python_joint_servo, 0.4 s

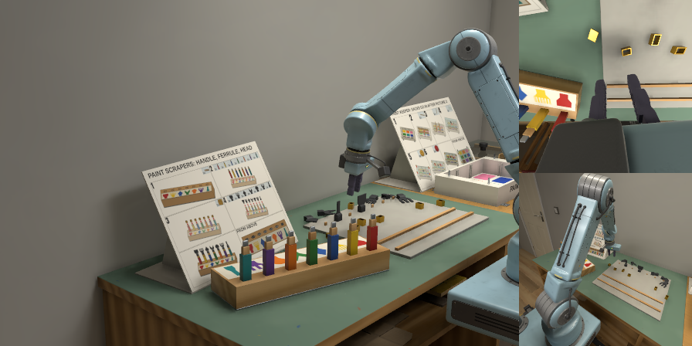R joints 7 27 23 109 -30 46 3, 548 86 994, 14 1 -99, 19 -98 2, 29. Torso joints 518. Base. Camera -519 1579 1526, 66 -70 -26, -73 -69 0
arm.servo_j([0.116, 0.466, 0.393, 1.895, -0.527, 0.807, 0.055])
arm.gripper.move(0.029)
torso.move(0.518)
base.move(0.000, 0.000, 0.000)

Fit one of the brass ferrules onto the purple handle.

arm.servo_j([0.172, 0.629, 0.378, 1.924, -0.566, 0.654, 0.060])
